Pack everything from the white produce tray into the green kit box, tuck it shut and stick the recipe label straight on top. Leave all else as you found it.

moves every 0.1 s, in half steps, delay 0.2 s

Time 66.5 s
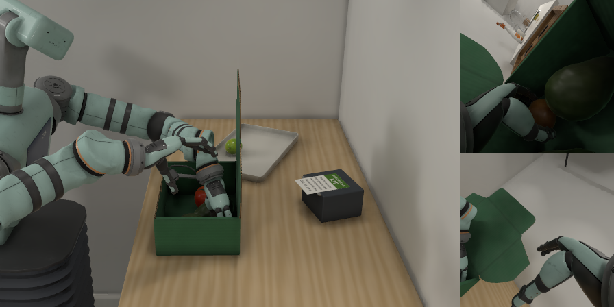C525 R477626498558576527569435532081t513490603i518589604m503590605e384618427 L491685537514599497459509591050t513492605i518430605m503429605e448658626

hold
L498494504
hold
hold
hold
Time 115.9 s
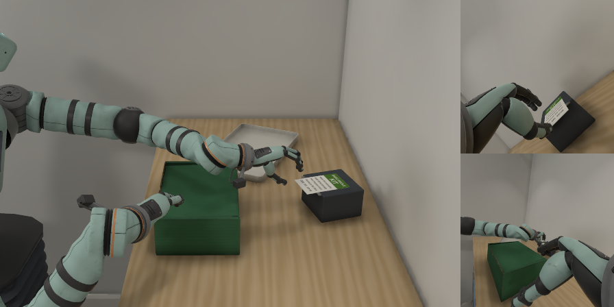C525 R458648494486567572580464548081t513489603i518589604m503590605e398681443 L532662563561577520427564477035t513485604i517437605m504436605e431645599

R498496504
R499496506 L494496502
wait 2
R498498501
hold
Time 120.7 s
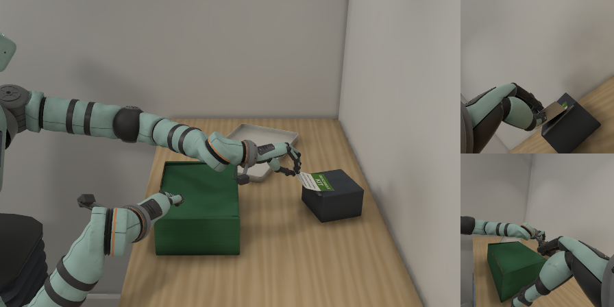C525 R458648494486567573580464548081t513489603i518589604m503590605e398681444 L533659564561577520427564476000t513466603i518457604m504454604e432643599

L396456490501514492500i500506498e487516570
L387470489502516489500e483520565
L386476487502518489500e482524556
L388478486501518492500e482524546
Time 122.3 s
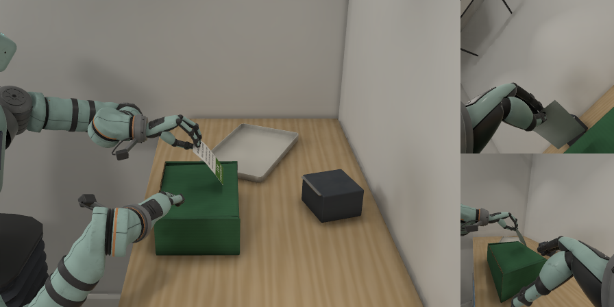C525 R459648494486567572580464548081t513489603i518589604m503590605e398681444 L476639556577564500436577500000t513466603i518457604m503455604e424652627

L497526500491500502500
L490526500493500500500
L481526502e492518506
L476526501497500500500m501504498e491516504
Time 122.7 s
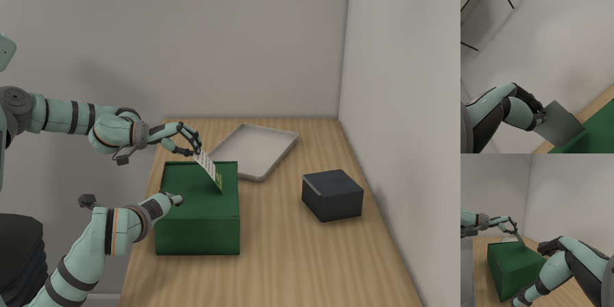C525 R458648494486567572580464548081t513489603i518589604m503590605e398681444 L476645555576564497435576495000t513466603i518457604m503456604e422656627

L476526501
L474526499
L476528501
L478528501
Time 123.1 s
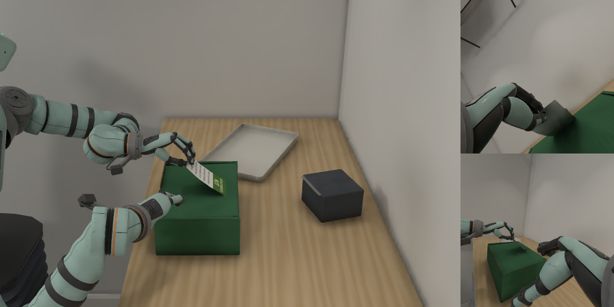C525 R458648494486568572580464549081t513489603i518589604m503590605e398681444 L471651555577564495436576493000t513466603i518457604m504456604e420661628

L481530502
L486526501e494510505
L488520501
L493510500
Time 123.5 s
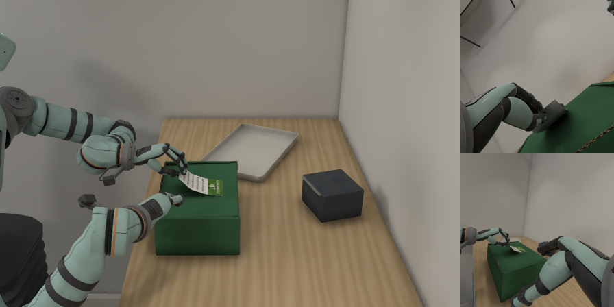C525 R459648494486567572580464548081t513489603i518589604m503590605e398681444 L467658555577564495436576493000t513466603i518457604m504456604e417667628

hold
hold
hold
Lt500496499i500503499m500502499
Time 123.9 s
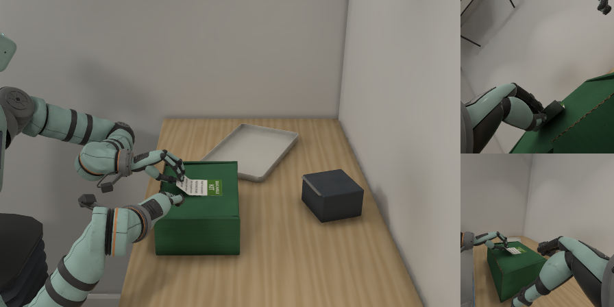C525 R459648494486567572580464548081t513489603i518589604m503590605e398681444 L466661555577564495436576493000t513466603i518457604m504456604e417668629

Lt500499500i500501500m500501500
Lt500501500i500499500m500499500
Lt500501500i500498500m500498500
Lt500502500i500497500m500497500
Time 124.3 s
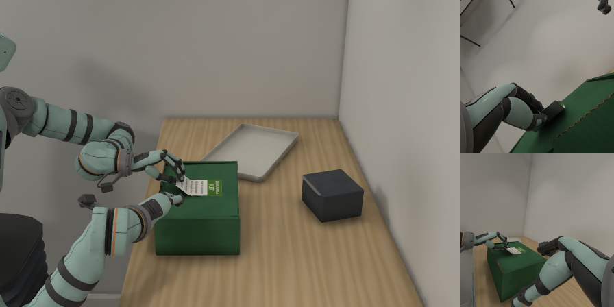C525 R458648494486567572580464548081t513489603i518589604m503590605e398681444 L466661555576564495436576493000t513467603i518457604m504456604e417668629

Lt500503500i500497500m500497500
Lt500507500i500493500m500494500
Lt500509501i500493501m500494501
Lt500509501
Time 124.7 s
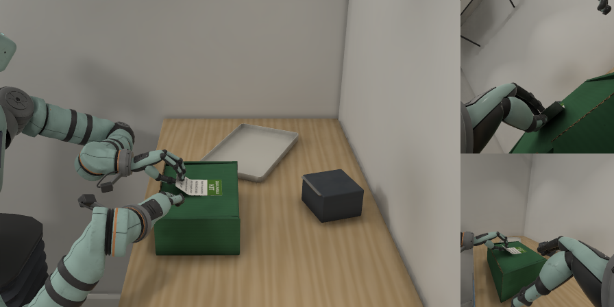C525 R458648494486567572580464548081t513489603i518589604m503590605e398681444 L466661555576564495436576493003t512469603i518454604m504453604e417668629

Lt500507501i500497501m499497501
hold
Lt501503500
L491496502t501501500
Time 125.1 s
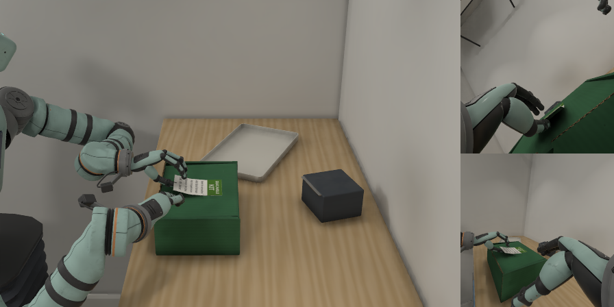C525 R458648494486567572580464548081t513489603i518589604m503590605e398681444 L466661555576564495436576493019t512479604i518447605m504447605e417668629

L481494502t501500500
L473488500501500502500t500499500
L470478500502500506500
L488468501504500515500t500499500
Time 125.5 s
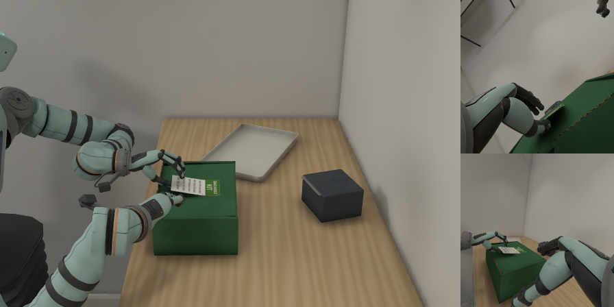C525 R459648494486567572580464549081t513489603i518589604m503590605e398681444 L464661555576565495435576493020t513479604i518447605m503447605e416669628

L520460500505500526500t500497500e522478479
L556466501506502538500e530458480
L591486502506502548500t500497500e532446483
L601502502505502546500e531444485
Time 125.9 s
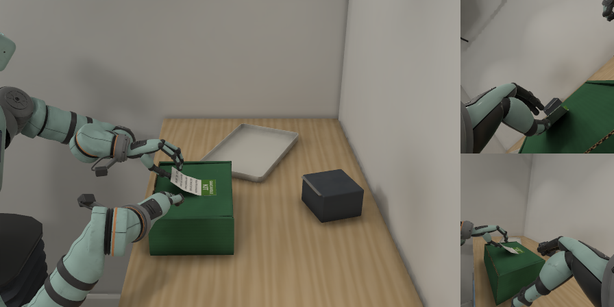C525 R458648494486568572580464548081t513489603i518589604m503590605e398681444 L465655555565576497424565496018t513477604i518447605m503447605e418669624

L591506502504502539500
L570510503503502530500
L544514502500502517500
L527518503500500507500
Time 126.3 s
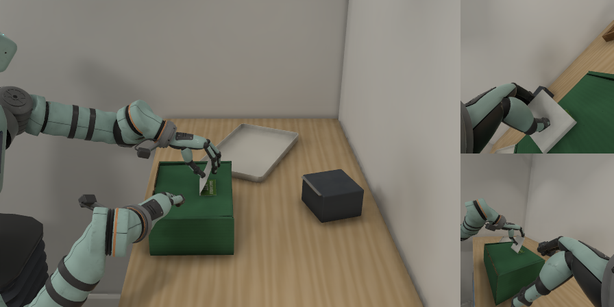C525 R459648494486567572580464548081t513489603i518589604m503590605e398681444 L484657555537593500407537499015t513475604i518447605m503447605e425658620

L517520502
L511520502501500502500
L507518502
L504512502t499499500
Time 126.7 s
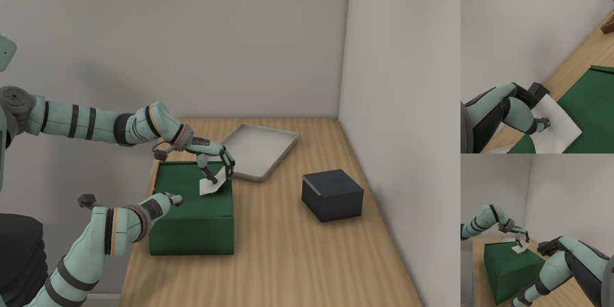C525 R458648494486568572580464548081t513489603i518589604m503590605e398681444 L490661555531595500405531500016t513476605i518447605m503447605e426656618

hold
L501504502t499498500
hold
Lt500498500
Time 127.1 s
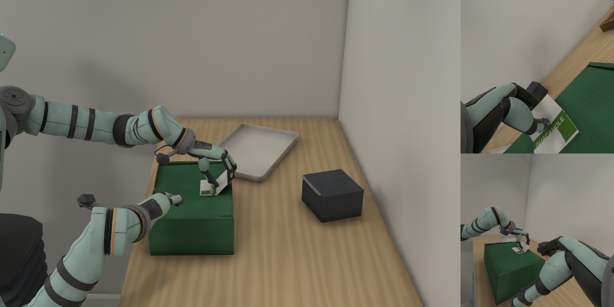C525 R458648494486567573580464548081t513489603i518589604m503590605e398681444 L491663555530595500405530500017t513476605i518447606m503447605e426657618

L497502502
L487500502
L475500503
L467500502
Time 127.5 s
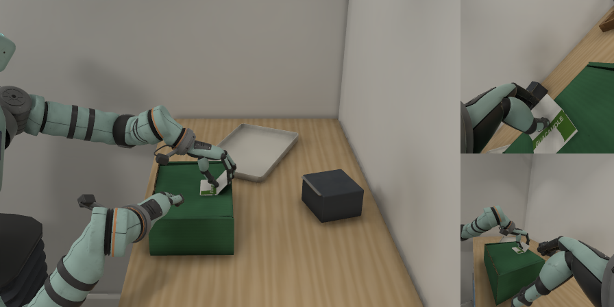C525 R458648494486567573580464548081t513489603i518589604m503590605e398681444 L490663555530595500405530500014t513474604i518446606m503447605e425657618

L461498501t499506501
L461498501t499506501
L464500502t499507501
L464502502
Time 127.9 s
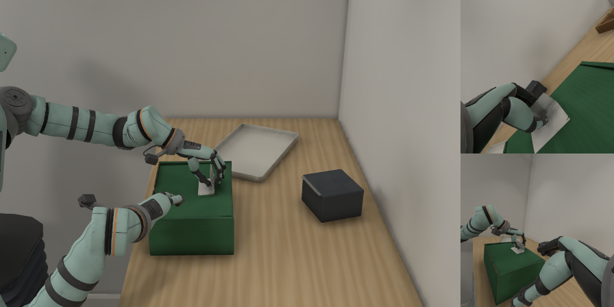C525 R458648494486567572580464548081t513489603i518589604m503590605e398681444 L484663555531595500405531500010t513469603i518447606m503447605e424659619

L464502502t500506502
L464500502t500503501
L463498500
L463498500t500499500m500503499
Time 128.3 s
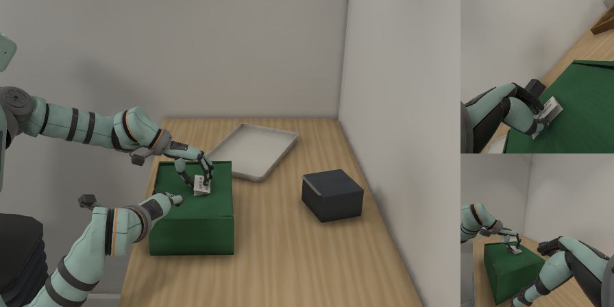C525 R459648494486567573580464548081t513489603i518589604m503590605e398681444 L476664556531595500405531500018t512476605i518446606m503444606e423662620

L466500501
L466500501
L466498501t500499500
L471498501m500499501
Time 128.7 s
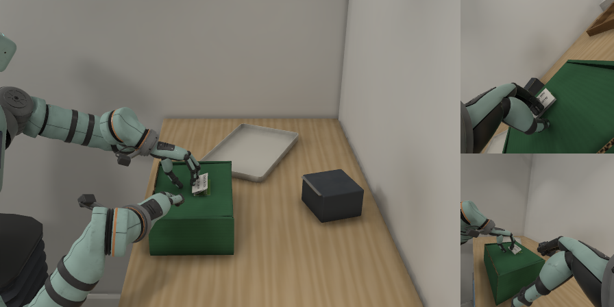C525 R458648494486567572580464548081t513489603i518589604m503590605e398681444 L469664555531595500405531500016t512476605i518447605m503447605e422664620

L480498500
Lm500499500
L496496501
hold
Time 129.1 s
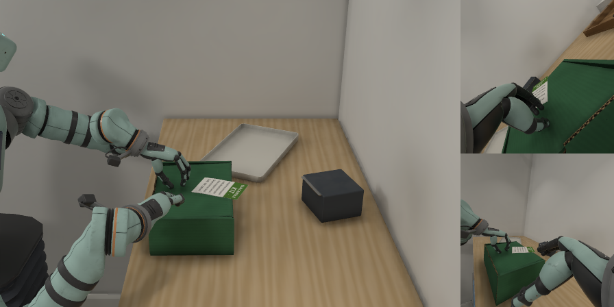C525 R458648494486567572580464548081t513489603i518589604m503590605e398681444 L464664555530595500405530500016t512475605i518447605m503446606e421666620

hold
L496484501t500505500i500495500m500495500
L497470502t500510500i500489500m500490500
L497448512499504498500t500515500i500485500m500485500
L497432532499508496500t500517500i500483500m500483500
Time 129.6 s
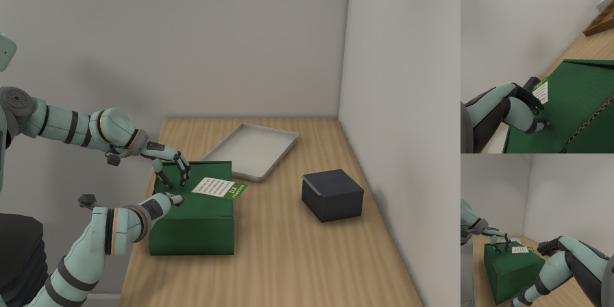C525 R458648494486567572580464548081t513489603i518589604m503590605e398681444 L464663556530595500405530500018t512476605i518446605m503445605e422665620

L493438568499514496500t500518500i500483500m500483500e482486556
L492452600498520494500e455514583
L494462616498524491500e436532592
L494470619498526491500e425540583
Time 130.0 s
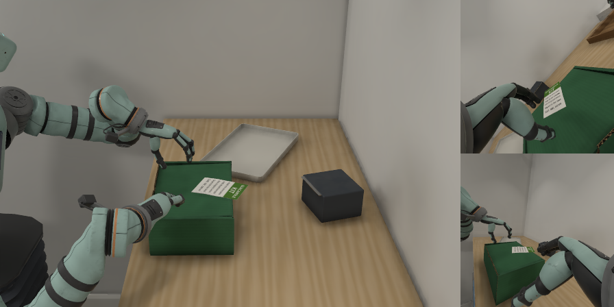C525 R459648494486567573580464548081t513489603i518589604m503590605e398681444 L463651563532595498405532506056t512495605i518426606m503426605e421660626

L493472618498526491500e423542567
L493472615500526490500i500499500e430540550
L495476604500522490500e447532532
L497480587500518493500e462522519
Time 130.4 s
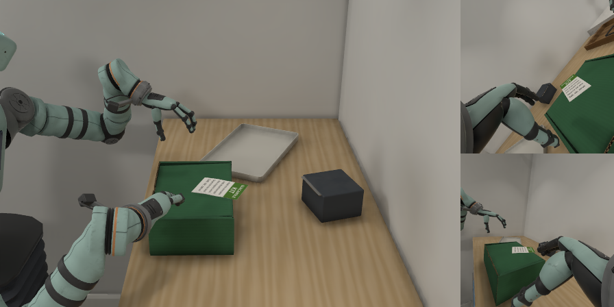C525 R458648495486568572580464548081t513489603i518589604m503590605e398681444 L462644589537592489411539523069t512502605i518420606m503420605e406667645

L497486560499512496500e479512508
L496490535500508497500e491506502
L499496516
hold
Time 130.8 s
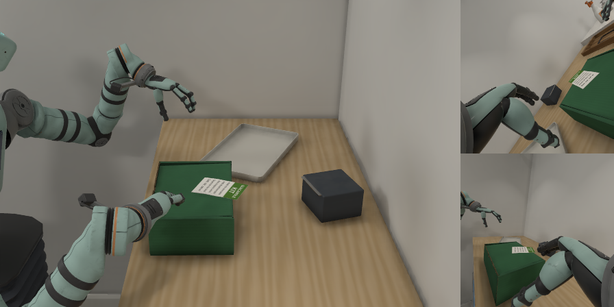C525 R459648495486568572580464549081t513489603i518589604m503590605e398681444 L462640607540590482418544536069t512502605i518419606m503420605e396672650

hold
hold
hold
hold
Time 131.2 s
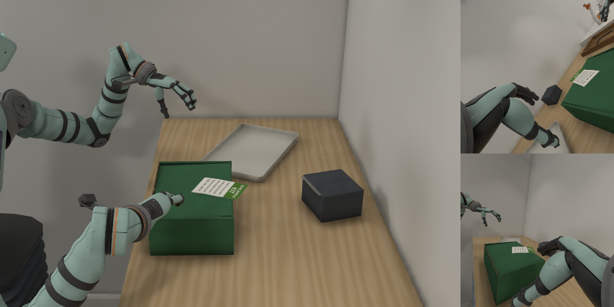C525 R459648494486568572580464549081t513489603i518589604m503590605e398681444 L462640609540590482418544537069t512502605i518419606m503420605e395673651

hold
L498496497
hold
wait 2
R496490501e494484482 L497490500e486478521
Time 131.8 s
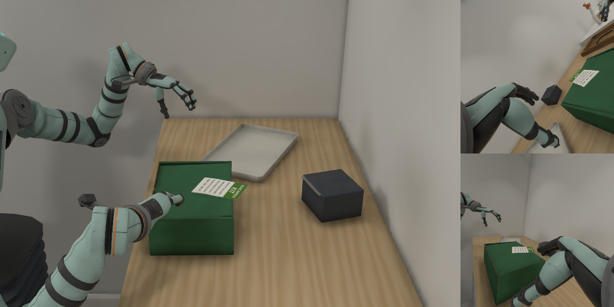C525 R458648494486568572580464549081t513489603i518589604m503590605e398681444 L462640609540590482418544537069t512502605i518419606m503420605e396672651

R494474499e479448448 L496474501e455430556
R492456499500500497500e468416437 L493456500e437392567
R492444499e469402445 L490444500e437374557
R496444498e477402459 L493442500499500498500e445372543
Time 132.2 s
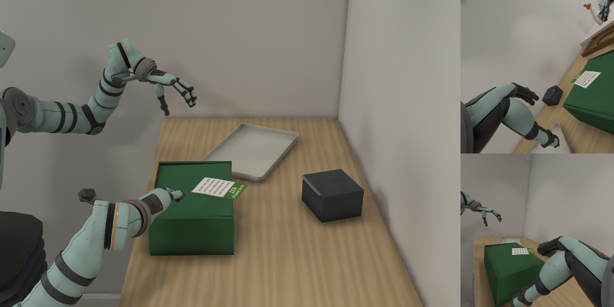C525 R458644495486568572580464549081t513489603i518589604m503590605e396676438 L462636609540590482418544537069t512502605i518419606m503420605e391665657

R500454497e482416476 L500452500e457388529
R503462498e485428486 L504462499e466402518
R504468499501500502500e486436491 L504470499e468408514
R502480499e485448494 L503482500e473420510
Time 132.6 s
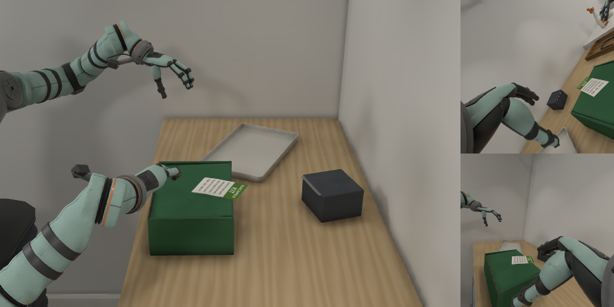C525 R458633495487568572579464549081t513489603i518589604m503590605e390655428 L461624609541589482418545537069t512502605i518419606m503420605e379637667

R499494498e491472494 L498494501498500501500e482448506
Le492478503
R500500500
hold
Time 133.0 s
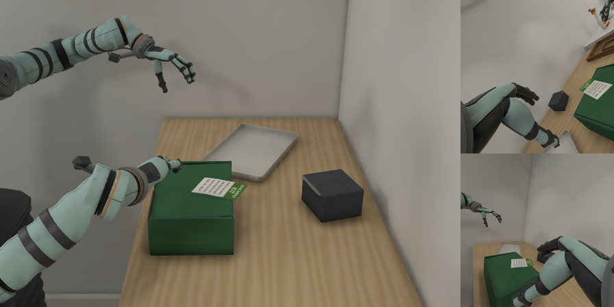C525 R458630494486567573579464549081t513489603i518589604m503590605e387644426 L462622609540590482418544537069t512502605i518419606m503420605e372620670

L499496498
B501500497
B503502487
L497496500 B507505471
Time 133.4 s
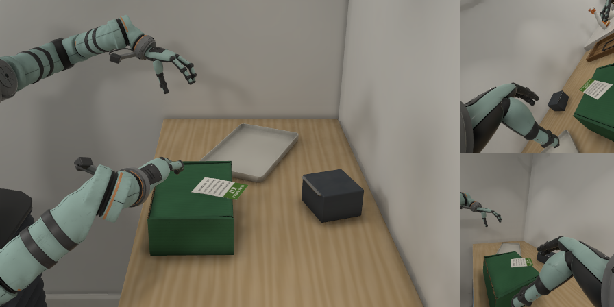C525 R459630494486567573580464549081t513489603i518589604m503590605e387644426 L462622609540590481418544537069t512502605i518419606m503420605e372619670

B512508455
B515510444
B516510437
B516510436
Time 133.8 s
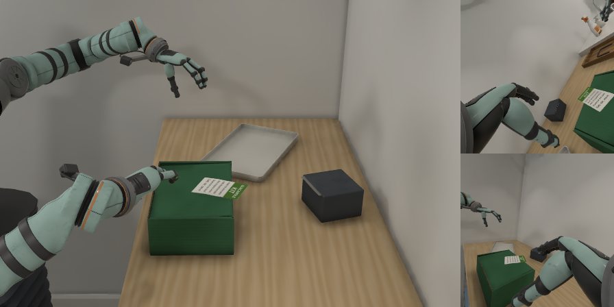C525 R457630483494567574584464540081t513489603i518589604m503590605e381644424 L472622597538590477423544545069t512502605i518419606m503420605e386619667

R493496498500500500500 L493494498502500499500 B515510441
B513508450
L493494500 B509506464
B505503481
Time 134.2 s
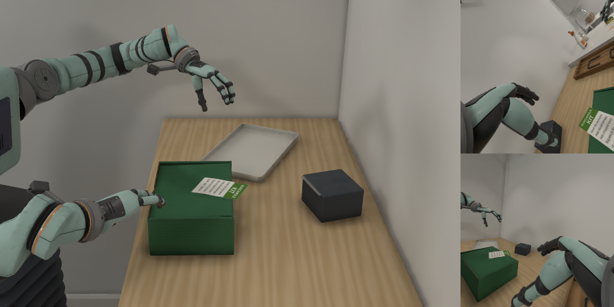C525 R452630464507567574590464524081t513489603i518589604m503590605e365644420 L488622573533590471432544559069t512502605i518419606m503420605e416619658

hold
hold
hold
hold
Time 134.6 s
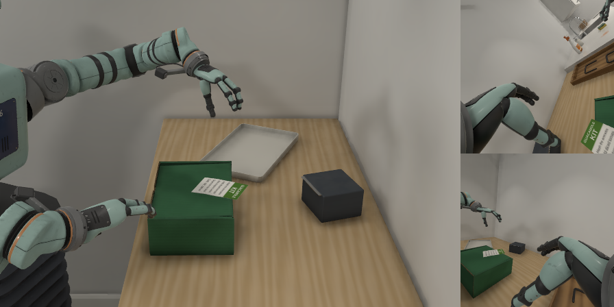C525 R450630459511567573591464519081t513489603i518589604m503590605e359644419 L491622566532590469435544562069t512502605i518419606m503420605e427619653

hold
L503504498502498506500t500499500i500502500m500503500
L504508495504496512500t500493500i500508500m500509500
L509518488507492522500t500490500i500511500m500512500
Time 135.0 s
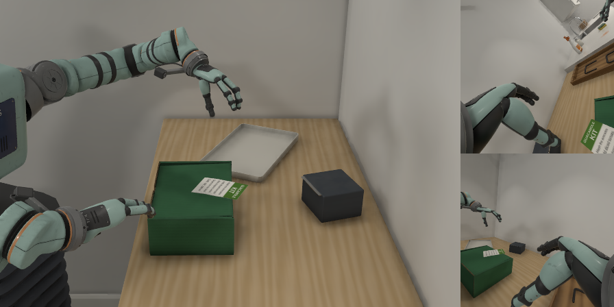C525 R450630459511567573591464519081t513489603i518589604m503590605e359644419 L491622566531590470435544562069t512502605i518419606m503420605e427619653

L514528482509490533500t500491499i500510499m500512500
L522538476513488540500t500492499i500510499m500505500
L525544474515484546500t500492500i500505500m500505500
L525546474516484548500t500496500i500504500
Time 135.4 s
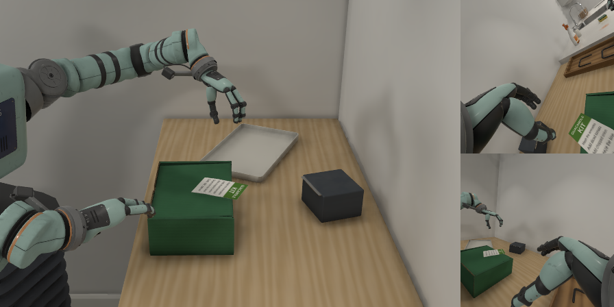C525 R449630459511567573591464519081t513489603i518589604m503590605e359644419 L494628563514596477424525560047t512492605i518431605m503433605e433617648

L525546474515484546500t500497500
L527548475515484546500t500498500i500503500
L525548477516484548500t500499500i500501500
L525550474516484548500t500497500i500502500m500501500
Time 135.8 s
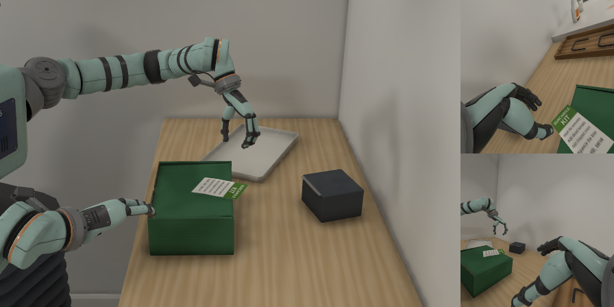C525 R450630459511567573591464519081t513489603i518589604m503590605e359644419 L500640558479597487415488551037t512486605i518436605m503436605e445617634

L525550474515484546500t500499500i500499500m501500500
L522544479513486540500
L517538482511488534500
L510526487508490524500
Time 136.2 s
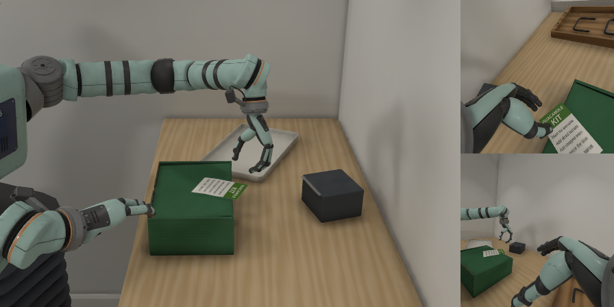C525 R450630459511567573591464519081t513489603i518589604m503590605e359644419 L505651552446584494421452538035t512484605i518437605m504437605e454617614

L505514494505494514500m499500500
L500506500504498505500
hold
hold
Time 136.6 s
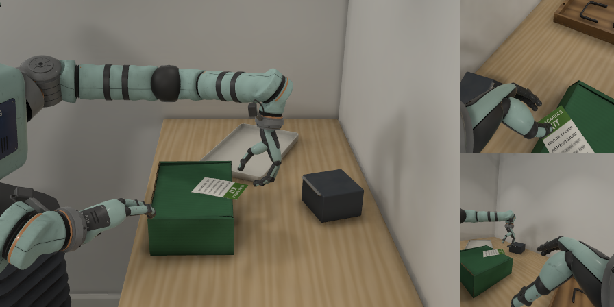C525 R450630459511567573591464519081t513489603i518589604m503590605e359644419 L507656550432574494429437530035t512485605i518436605m504437605e457617599

L492506503
L488514504
L485518506
L483520508
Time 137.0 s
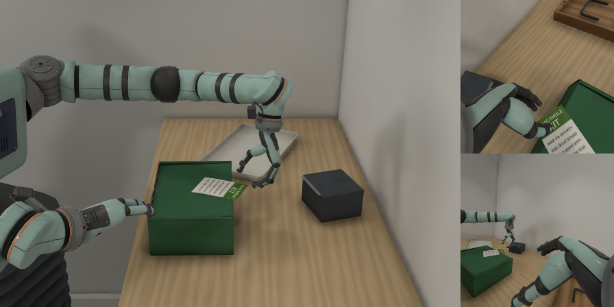C525 R450630459511567573591464519081t513489603i518589604m503590605e359644419 L506657550433574495428437530035t512485605i518436605m503437605e456618599

L483524508
L483522508
L485520506
L488516507
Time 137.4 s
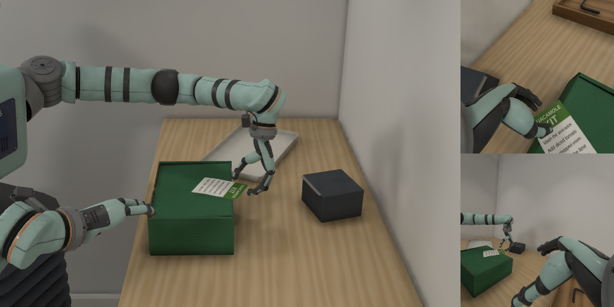C525 R450630459511567573591464519081t513489603i518589604m503590605e359644419 L503663551433574495428437530035t512485605i518436605m503437605e456621604

L491508504
hold
hold
hold
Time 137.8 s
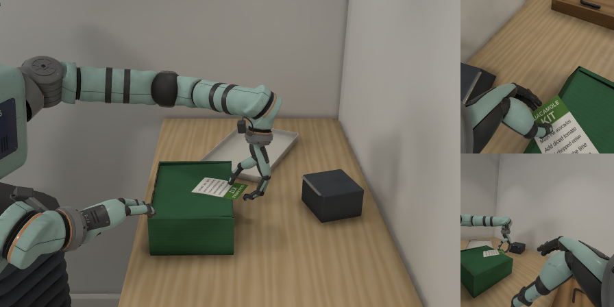C525 R450630459511567573591464519081t513489603i518589604m503590605e359644419 L501666552433574495428437530035t512485605i518436605m503437605e455624607

Lt500495500i500504500m500505500
hold
Lt500495500i500504500m500505500
Lt500495500i500504500m500505500
Lt500495500i500504500m500505500
Lt500495500i500504500m500505500
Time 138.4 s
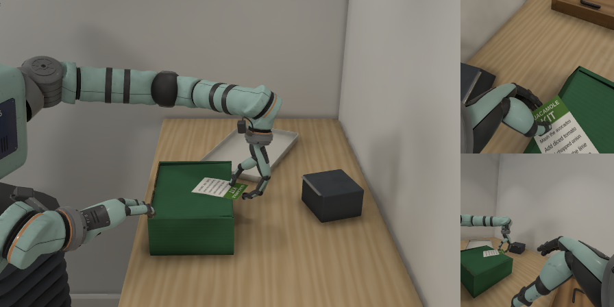C525 R450630459511567573591464519081t513489603i518589604m503590605e359644419 L501666552433574495428437530027t513480605i518440605m503441605e455624607

Lt500495500i500504500m500505500
Lt500495500i500504500m500505500
Lt500495500i500504500m500505500
Lt500495500i500504500m500505500
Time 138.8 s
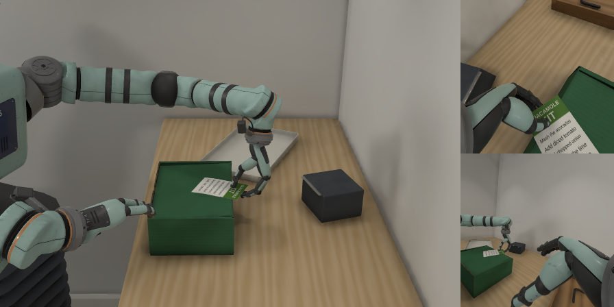C525 R450630459511567573591464519081t513489603i518589604m503590605e359644419 L501666552433574495428437530016t513475605i518445605m503447605e455624607

Lt500495500i500504500m500505500
Lt500498500i500505500m500506500
Lt500500499i500505500
Lt500496499i500502499m500501499
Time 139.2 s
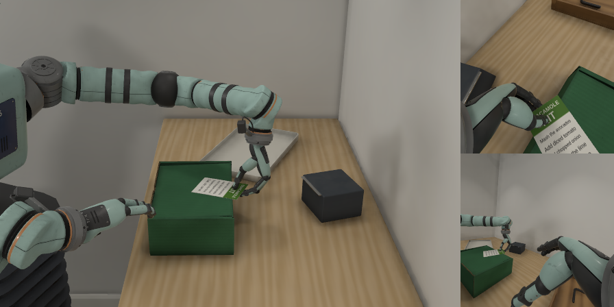C525 R450630459511567573591464519081t513489603i518589604m503590605e359644419 L501666552433574495428437530006t513470605i518449605m503453605e455624607

Lt500491497i500504498m501501499
Lt501485495i499506497m501502498
Lt501487496
Lt501490497m500501499
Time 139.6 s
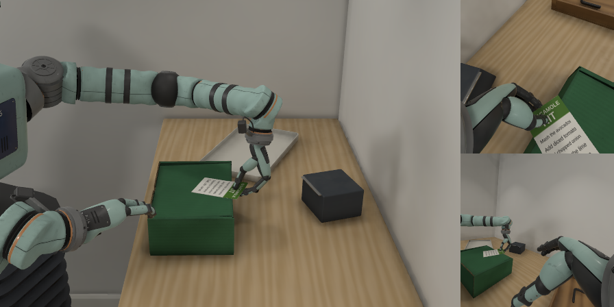C525 R450630459511567573591464519081t513489603i518589604m503590605e359644419 L501666552433574495428437530002t513469605i518451605m503457605e455624607

L498496501
L497488502t501489496m500502499
L492482503t501489496i500506499m500503499
L489476506t501490496i500506498m500504498
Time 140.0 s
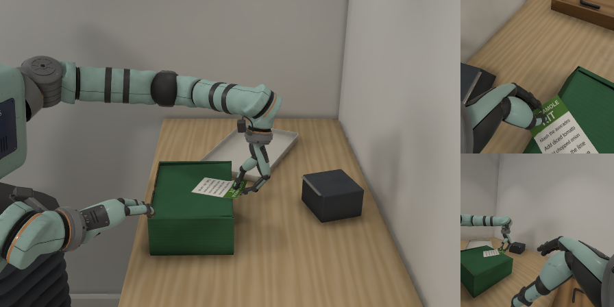C525 R449630459511567573591464519081t513489603i518589604m503590605e359644419 L501666552433574495428437530000t513467604i517452604m504457604e455623607

L488474507t500495498i500503499m500504498
L486476505
L491480504
Lt499495498
